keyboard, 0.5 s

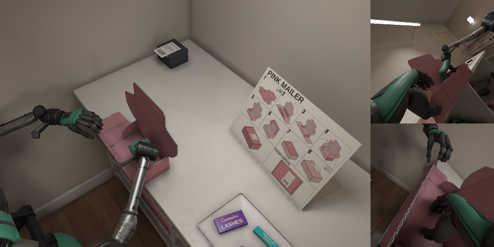R -187 1002 702, 9 99 7, -52 -1 85, 51, tips 15 14 124, 21 79 125, 4 80 125, -13 80 122, -27 82 110. L -373 950 803, 76 62 -20, -60 79 15, 51, tips 15 -14 124, 21 -80 125, 4 -80 125, -12 -81 121, -27 -83 109. Base. Camera 1820, -2 75 66, 100 2 0

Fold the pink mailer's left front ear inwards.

R> z2 thumb 1 1 0 index 0 2 -1 L> d34 f2 w13 e7
